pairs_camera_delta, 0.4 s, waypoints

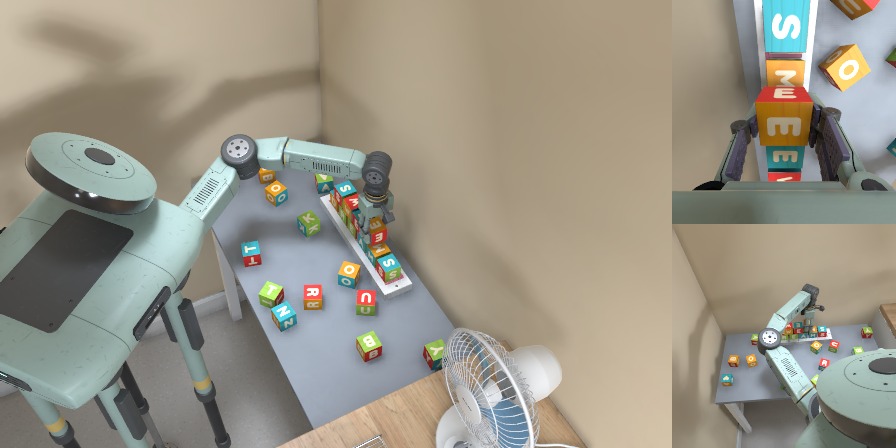R 110 19 1970, 1 66 76, -90 34 -28, 50. Camera 1620, -1 -66 -75

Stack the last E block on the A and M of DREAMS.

position x=-2 y=+8 z=+9 rotation rx=+0.1 ry=+0.2 rz=+0.1 grip=-8
